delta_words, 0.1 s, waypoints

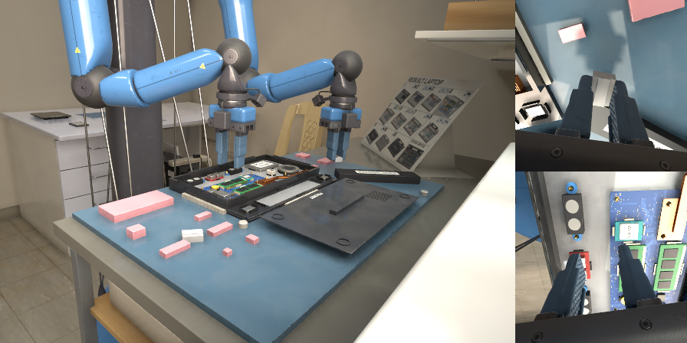R -50 212 759, 0 100 1, 85 0 -52, 36. L 219 217 886, 0 100 0, 92 0 40, 21. Base. Camera 277, 2 30 95, 100 -5 0

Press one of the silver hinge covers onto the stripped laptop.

R left 13 near 89 tipnear 1 ccw 15 open 16 L left 24 near 49 cw 34 close 21 B500500500
